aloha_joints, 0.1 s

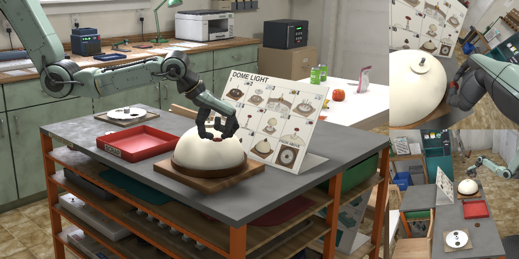R joints 30 19 86 10 -69 -16, 641 -260 145, 0 1 -100, 97 -25 -1, 11, tips 22 34 130, 23 75 132, 8 54 76, -14 51 67. Torso joints 836. Base. Camera 147 -1456 606, 32 90 -31, 94 -33 -1
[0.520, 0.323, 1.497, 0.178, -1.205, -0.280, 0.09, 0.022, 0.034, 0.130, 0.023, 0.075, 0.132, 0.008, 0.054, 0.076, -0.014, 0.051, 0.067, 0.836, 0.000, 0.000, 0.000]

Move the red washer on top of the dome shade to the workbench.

[0.569, 0.343, 1.362, 0.180, -1.081, -0.302, 0.00, 0.022, 0.045, 0.124, 0.026, 0.061, 0.125, 0.008, 0.054, 0.076, -0.014, 0.051, 0.067, 0.836, 0.000, 0.000, 0.000]
